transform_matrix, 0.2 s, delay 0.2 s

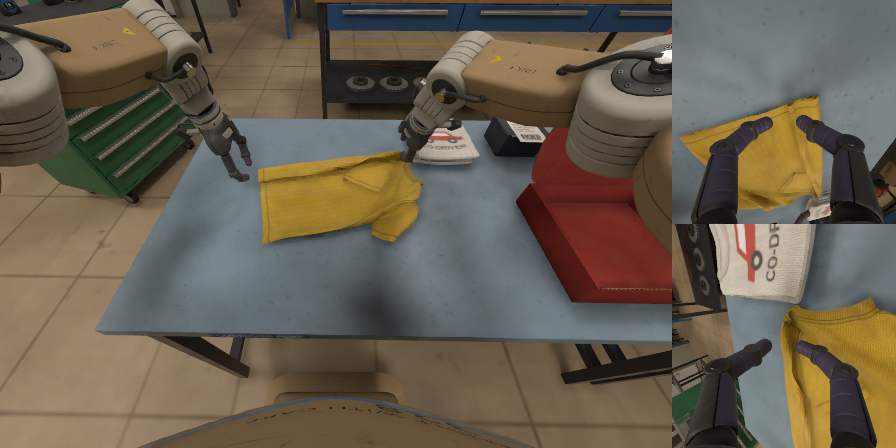R 678 -179 82, 59 -1 -81, -81 0 -59, 27, tips 0 -22 146, 0 21 147. L 594 218 75, 18 -17 -97, 98 1 18, 27, tips 0 22 146, 0 -21 146. Base. Head 0 52. Camera 106 0 485, 61 0 -79, 0 -100 0
right matrix: -0.006 -0.808 0.589 0.678 -1.000 0.004 -0.005 -0.179 0.002 -0.589 -0.808 0.082; gripper: 0.027; thumb: 0.000 -0.022 0.146; index: 0.000 0.021 0.147
left matrix: 0.019 0.983 0.182 0.594 0.986 0.012 -0.165 0.218 -0.164 0.183 -0.969 0.075; gripper: 0.027; thumb: 0.000 0.022 0.146; index: 0.000 -0.021 0.146
base: 0.000 0.000 0.000
head: -0.001 0.907

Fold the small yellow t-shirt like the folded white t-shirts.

right matrix: -0.116 -0.858 0.500 0.643 -0.992 0.122 -0.022 -0.171 -0.042 -0.499 -0.866 0.091; gripper: 0.028; thumb: 0.000 -0.023 0.146; index: 0.000 0.022 0.147
left matrix: 0.182 0.972 0.150 0.570 0.977 -0.162 -0.136 0.213 -0.108 0.171 -0.979 0.084; gripper: 0.028; thumb: 0.000 0.023 0.146; index: 0.000 -0.022 0.146
